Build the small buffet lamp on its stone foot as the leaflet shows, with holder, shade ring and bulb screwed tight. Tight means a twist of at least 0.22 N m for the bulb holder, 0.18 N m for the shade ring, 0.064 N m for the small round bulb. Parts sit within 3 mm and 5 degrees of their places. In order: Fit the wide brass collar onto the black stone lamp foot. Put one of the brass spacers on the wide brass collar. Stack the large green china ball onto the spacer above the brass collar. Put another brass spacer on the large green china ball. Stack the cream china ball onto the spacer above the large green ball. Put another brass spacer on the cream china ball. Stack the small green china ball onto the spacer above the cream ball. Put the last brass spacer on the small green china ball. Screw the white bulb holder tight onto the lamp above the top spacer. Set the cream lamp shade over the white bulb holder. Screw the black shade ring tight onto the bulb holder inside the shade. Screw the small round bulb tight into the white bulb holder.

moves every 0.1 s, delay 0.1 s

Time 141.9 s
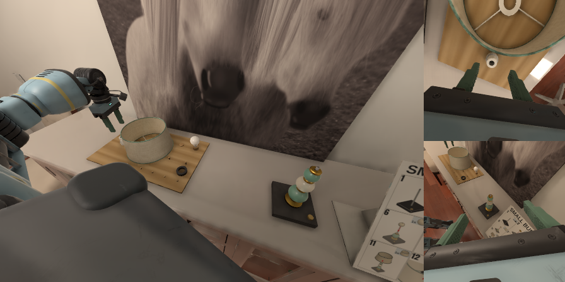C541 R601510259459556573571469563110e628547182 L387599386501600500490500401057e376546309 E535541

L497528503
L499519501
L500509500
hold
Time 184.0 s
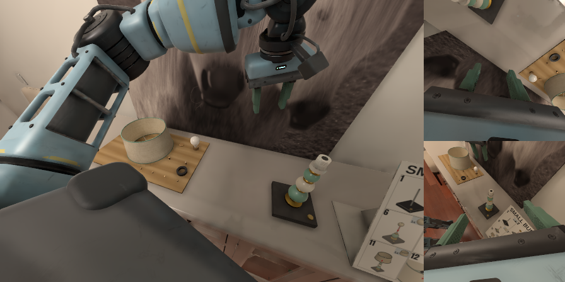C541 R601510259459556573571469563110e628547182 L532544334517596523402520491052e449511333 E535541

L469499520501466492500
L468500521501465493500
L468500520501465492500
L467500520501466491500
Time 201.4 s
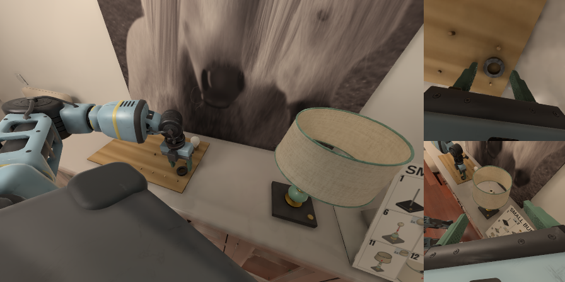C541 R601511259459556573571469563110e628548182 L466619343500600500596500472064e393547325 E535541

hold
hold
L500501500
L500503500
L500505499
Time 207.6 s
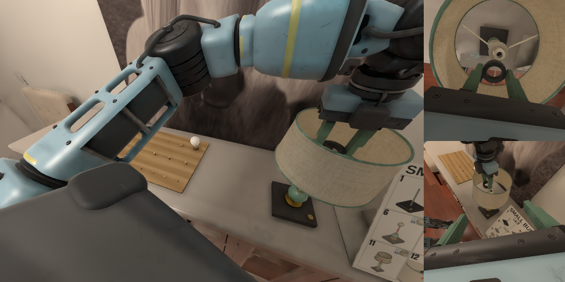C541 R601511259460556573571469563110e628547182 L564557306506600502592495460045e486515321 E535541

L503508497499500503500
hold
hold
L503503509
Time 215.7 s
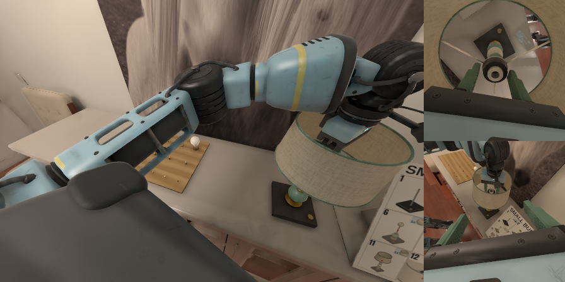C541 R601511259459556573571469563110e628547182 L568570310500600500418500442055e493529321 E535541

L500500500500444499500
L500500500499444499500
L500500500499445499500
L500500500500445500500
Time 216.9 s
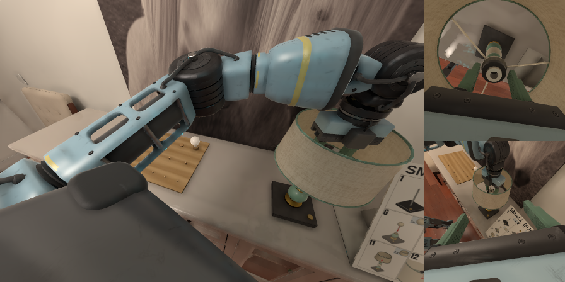C541 R601511259459556573571469563110e628547182 L568570310500600500600500497055e492524321 E535541

L500500500500489500500
hold
hold
L499500500500500500484
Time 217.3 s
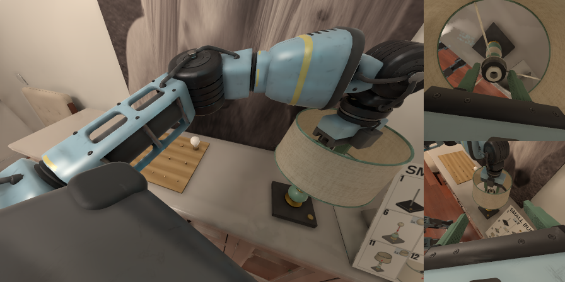C541 R601511259459556573571469563110e628547182 L568570310500600500597500525055e492523320 E535541

L499500499500504500500
L500500499500522500500
L500500499500540500500
L500500499500549500500
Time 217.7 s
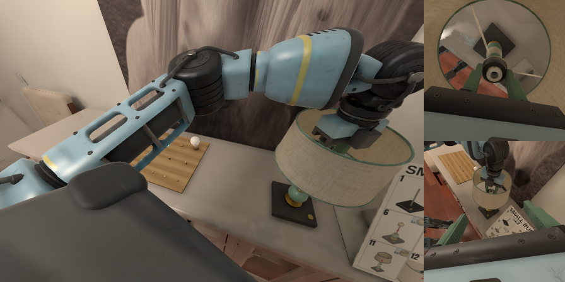C541 R601511259459556573571469563110e628547182 L568570310500600500599500512044e492523321 E535541

L500500500500551500493
L500500500501551500500
L500500500501551500500
L500500500501551500500
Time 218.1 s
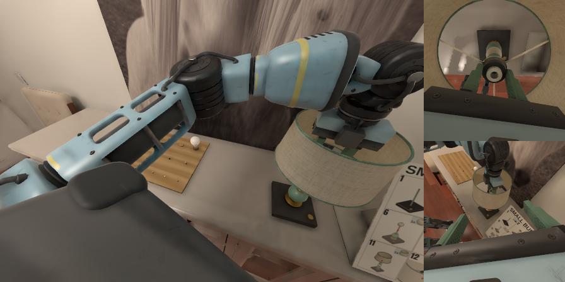C541 R601511259459556573571469563110e628547182 L568570310500600500581500441044e492526321 E535541

L500500500501551500504
L500500500501551500500
L500500500501550500500
L500500500501551500500
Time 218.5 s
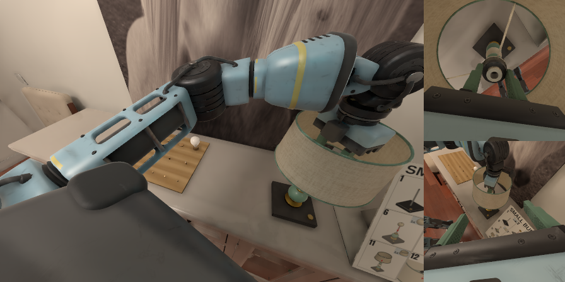C541 R601511259459556573571469563110e628547182 L568570310500600499517499402044e492528322 E535541

L500500500501551500500
L500500500501552500500
L500500500501551500500
L500500501501551500500
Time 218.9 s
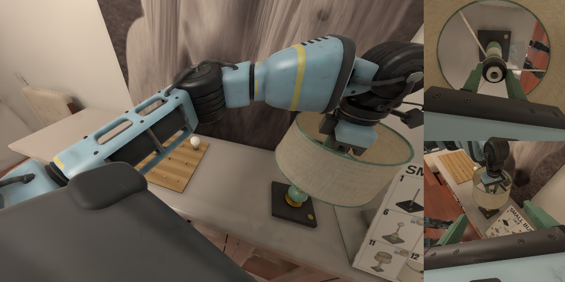C541 R601511259459556573571469563110e628547182 L568570310500600499444499417044e493529321 E535541

L500500501501551499500
L500500501501551499500
L500500501501551499500
L500500501501551499500
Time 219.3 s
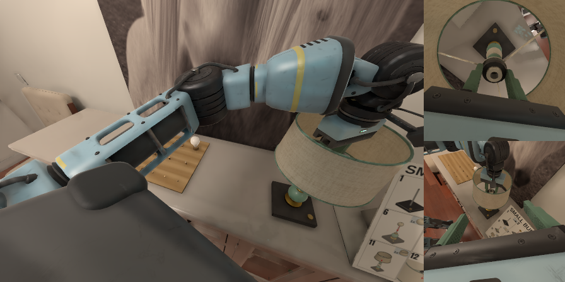C541 R601511259459556573571469563110e628547182 L568571310499600499402499479044e493530322 E535541

L500500501501551499500
L500500501500551500500
L501500501500552500500
L501500501500551500500
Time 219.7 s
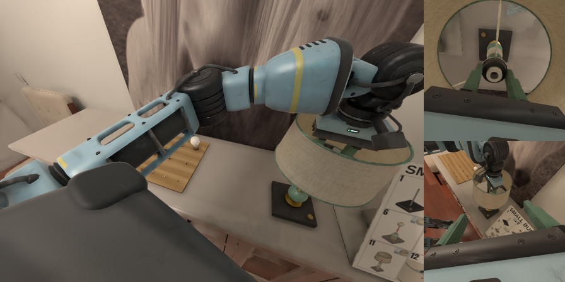C541 R601511259459556573571469563110e628547182 L568571310500600500415500553044e493531322 E535541

L501500501501551500500
L501500501501551500500
L501500501500547500500
L501500501501529500500
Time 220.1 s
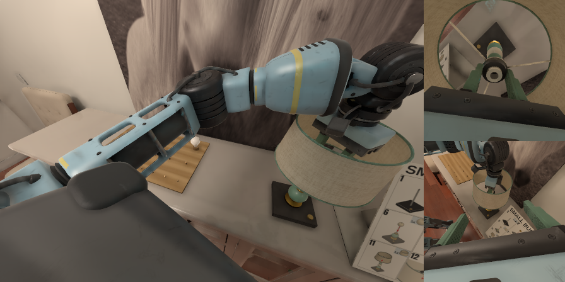C541 R601510259459556573571469563110e629547182 L568571310500600500476500597044e494532322 E535541

L501500500501511500500
hold
hold
L501500500500500500511
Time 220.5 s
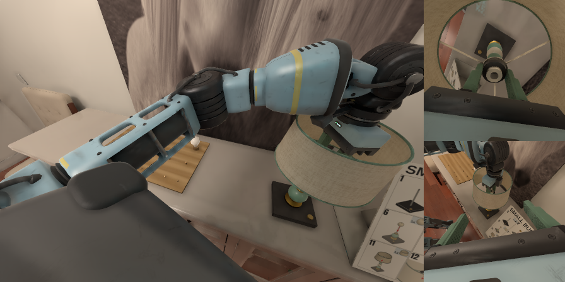C541 R601510259459556573571469563110e628547182 L568571310500600500502500600044e494532322 E535541

L501500500500496499500
L501500500500476500500
L500500500500456500500
L499500500500447500500
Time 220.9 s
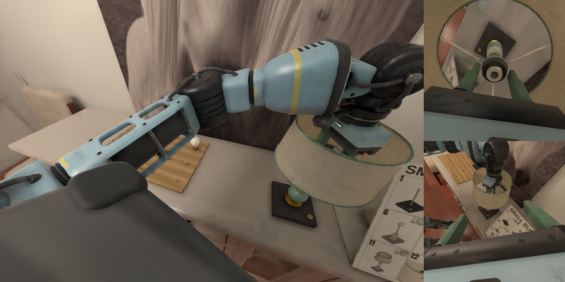C541 R601511259459556573571469563110e628547182 L568571310500600500487500599055e494532322 E535541

L499500500500445500500
L500500500500445500500
L501500500500445500500
L500500500499445499500
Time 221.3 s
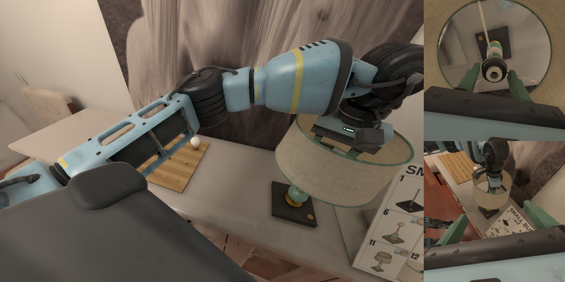C541 R601511259459556573571469563110e628547182 L568571310500600500420500560055e494532322 E535541

L500500500499445499500e498495501
L500500500500445500500
L500500500500445500500
L500500500499445500500
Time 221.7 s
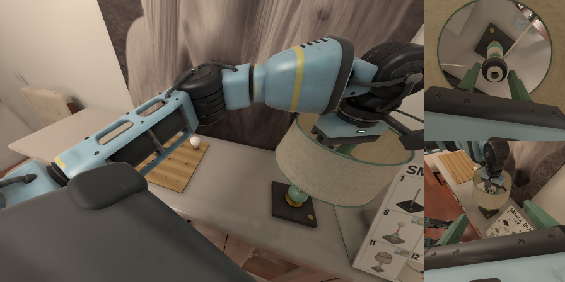C541 R601510259459556573571469563110e628547182 L568571310500600500402500481055e493530321 E535541

L500500500499445500500
L500500500500445500500
L500500500500445499500
L500500500500445499500
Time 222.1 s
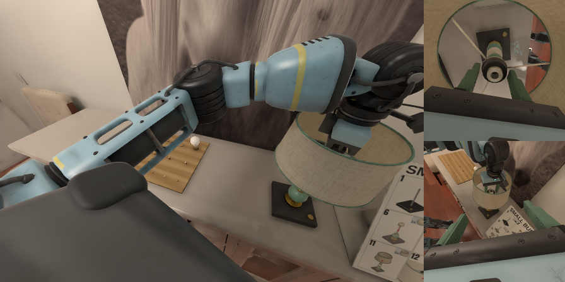C541 R601510259459556573571469563110e628547182 L568571310500600500447500415055e493529321 E535541

L500500500500445500500
L500500500499445500500
L500500500499445500500
L500499500500444500500
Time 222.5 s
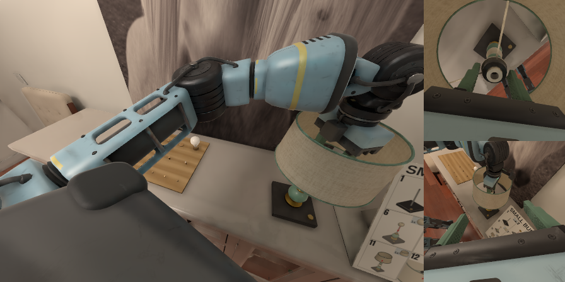C541 R601510259459556573571469563110e628547182 L568571310500600500526500404055e493527321 E535541

L500499499500445500500
L500500499500446500500
L500501500500445500500
L500500500499445499500
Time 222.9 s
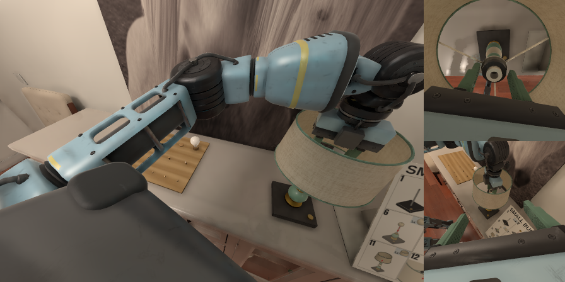C541 R601510259459556573571469563110e628547182 L568571310500600500589500454055e492526321 E535541

L500500500499448499500
L500500501500468500500
L500500500500489501500
hold
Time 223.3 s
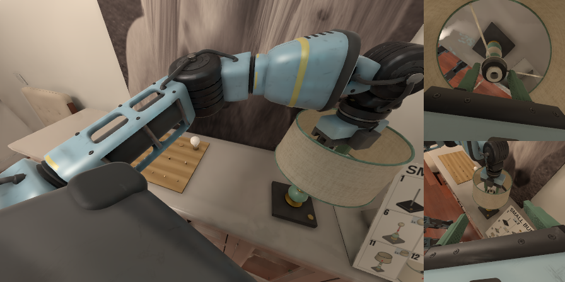C541 R601510259459556573571469563110e628547182 L568571310500600500598500521055e492524321 E535541

L500500500500500500500
L500500500500500500484
hold
L500500500500504500500
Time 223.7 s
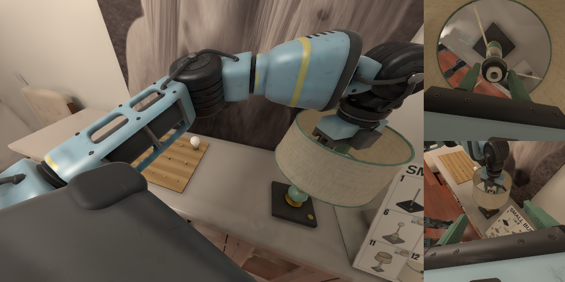C541 R601510259459556573571469563110e628547182 L568571310500600500597500523047e492524321 E535541

L500500500500523500500
L500500500500544500500
L500500500500553500500
L500500500501555500490
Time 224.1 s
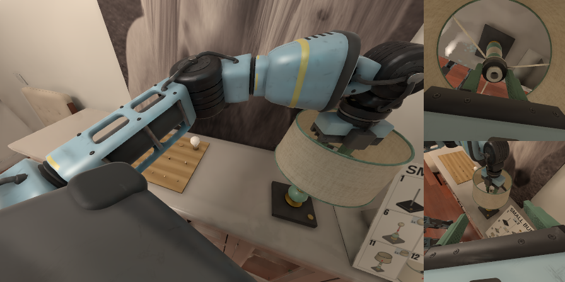C541 R601510259459556573571469563110e628547182 L568571310500600500598500479045e492525321 E535541

L500500500501555500500
L500500500500556500500
L500500500500555500500
L500500500501555500500
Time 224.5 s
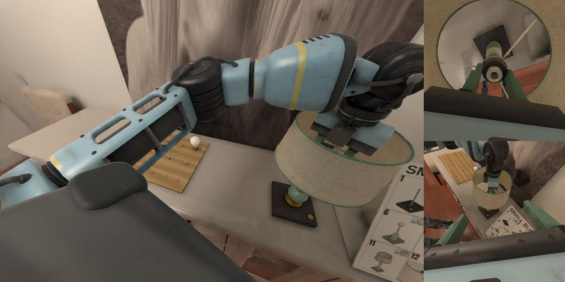C541 R601510259459556573571469563110e628547182 L568571310500600500551500414045e492527321 E535541

L500500500501555500500
L500500500501554500500
L500500500501555500500
L500500500501555500500
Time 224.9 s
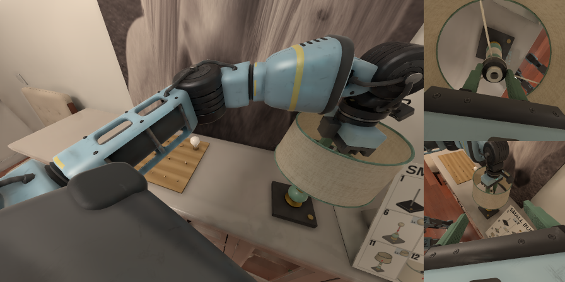C541 R601510259459556573571469563110e628547182 L568571310500600499472499404045e493529322 E535541

L500500500501556500500
L500500500501555500500
L500500500501556500500
L500500500501556499500
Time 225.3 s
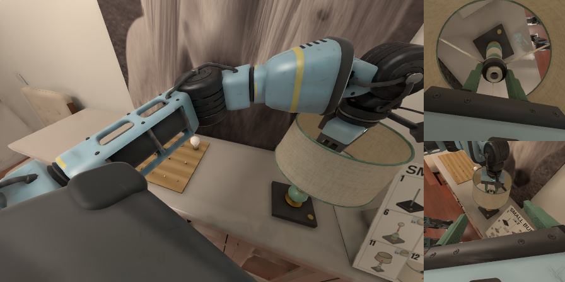C541 R601510259459556573571469563110e628547182 L568571310499600499410499456045e493530322 E535541

L500500500501555499500
L500500500501555499500
L500500500501555499500
L501500500500555500500
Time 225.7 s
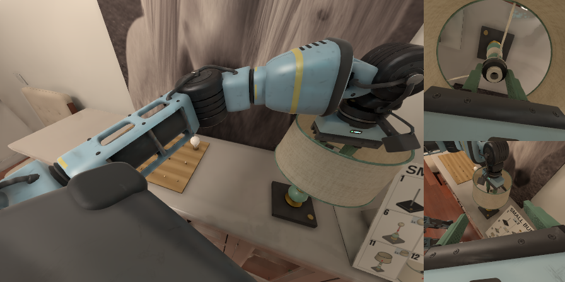C541 R601510259459556573571469563110e628547182 L568571310500600500407500537045e493531322 E535541

L501500500500555500500
L501500500500555500500
L501500500500555500500
L501500500500551500500
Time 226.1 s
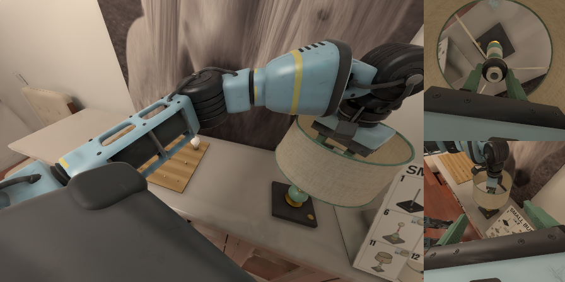C541 R601510259459556573571469563110e628547182 L568571310500600500464500593045e494532322 E535541

L501500500501533500500
hold
hold
hold
